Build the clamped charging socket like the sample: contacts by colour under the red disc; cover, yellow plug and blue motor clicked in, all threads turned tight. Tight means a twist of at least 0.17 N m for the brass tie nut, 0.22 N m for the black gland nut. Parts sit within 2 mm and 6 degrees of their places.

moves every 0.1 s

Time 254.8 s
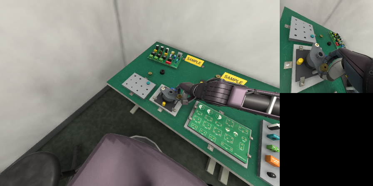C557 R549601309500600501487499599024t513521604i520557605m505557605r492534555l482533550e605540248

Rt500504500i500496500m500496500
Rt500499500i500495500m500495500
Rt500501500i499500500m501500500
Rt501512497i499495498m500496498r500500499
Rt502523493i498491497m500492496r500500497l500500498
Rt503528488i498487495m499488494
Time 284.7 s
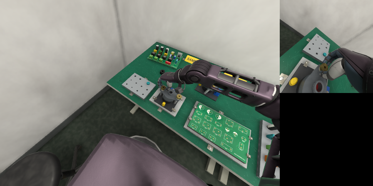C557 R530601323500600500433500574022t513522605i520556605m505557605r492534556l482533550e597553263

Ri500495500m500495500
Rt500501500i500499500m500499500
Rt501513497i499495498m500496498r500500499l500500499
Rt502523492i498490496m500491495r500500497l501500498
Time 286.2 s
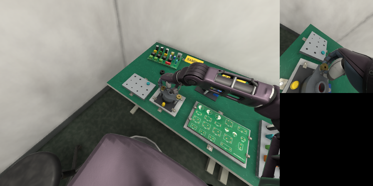C557 R530602323500600499447501585016t511525604i521553605m505554605r492534548l482534544e596553263

R499499500501520500500
R500499500500520500500
R500500501500520500500t507525489r499501499l500500499
R500500501500519500500e494501507
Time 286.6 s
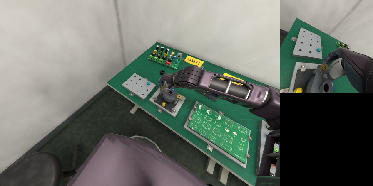C557 R531602323500600500472500596016t510525604i521552605m505554605r492535547l482535543e595554265

R500499500500519500500e494494508
R500499500500520500500e492487510
R500499500500520499500t508526490r500501500e491484511
R500499500500519499500e490484511
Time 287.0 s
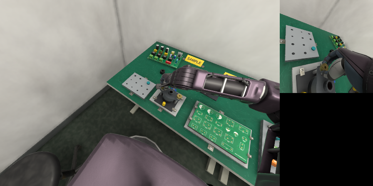C557 R530601323500600500498500600016t509525604i521552605m505554605r491536547l482535542e592550268

R500499500499519500500e489483511
R501499500500520500500t510526489e488482511
R501500500500517500500e488485510
R499499500500511499500
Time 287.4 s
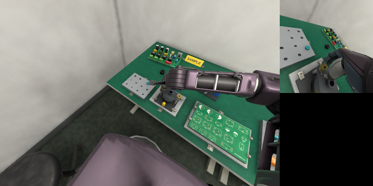C557 R531601323500600500522500597015t509525604i521552605m505552604r491536547l482535542e587544272

R499499500499507499500e494494505
R499500500500507500500t512527489m499489496e495495504
R499500500500507500500
R499499500500507500500e494494504
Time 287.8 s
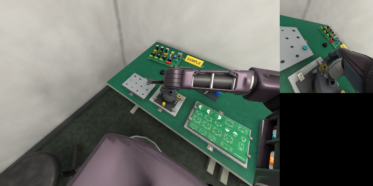C557 R531601323500600500531500595015t509525604i521552605m505552604r491536547l482535542e585542274

R498500500499506500500e494492504
R498500500500507500500e491488505
R498500500500507500500t514527488i497486495
R498500500500507500500e493491504
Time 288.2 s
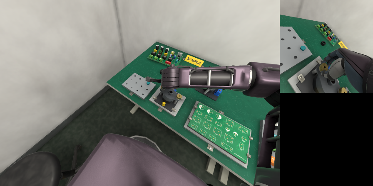C557 R531601323500600500540500592015t509525604i521553605m505552605r491536547l482535542e582538276

R498500500499507500500e490489505
R498500500500507500500e489488505
R498500500500507500500
R498500500500507500500e491491504
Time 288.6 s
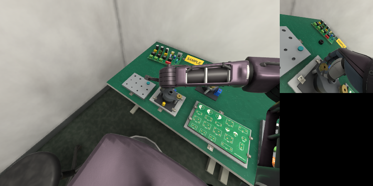C557 R531601323500600500548500588015t509525604i521553605m505552605r491536547l482535542e579534277

R498500500499507500500t515527488
R498500500499507500500e490490504
R498500500500507500500
R498500500500507500500e491490503
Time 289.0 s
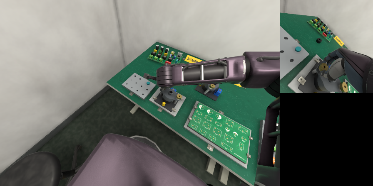C557 R531601323500600500556500583015t510525604i521553605m505552605r491536547l482535542e576531279

R498500501500507500500
R498499501500507500500t516527488i497485494e491492503
R498499501500507500500e491493503
R497499501500507500500i496484493m500493496
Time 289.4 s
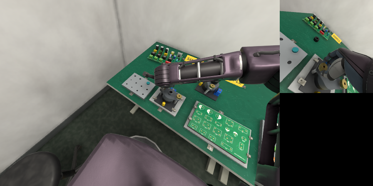C557 R531601323500600500563500578013t510525604i522553605m505549604r491536547l482535542e573528280

R497499501500507500500e490493503
R497500501500507500500
R497499501500510500500e485490504
R497499501500515500500e480488505
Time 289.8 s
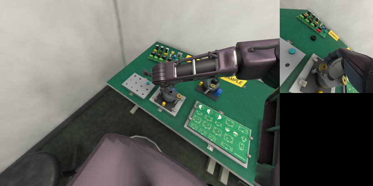C557 R531601323500600500572500570014t510525604i520554605m505549604r491536547l482535542e569525281

R497499501500515500500e480489505
R497499502500512500500
R499500500500500500500
hold
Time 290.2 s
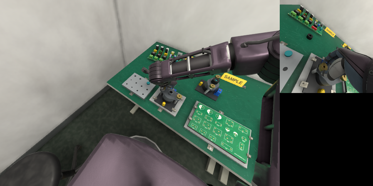C557 R531601323500600500577500564014t510526604i520554605m505549603r491536547l482535542e565522282

hold
Ri497482493m500495498
hold
R499500501500500500500m500499500
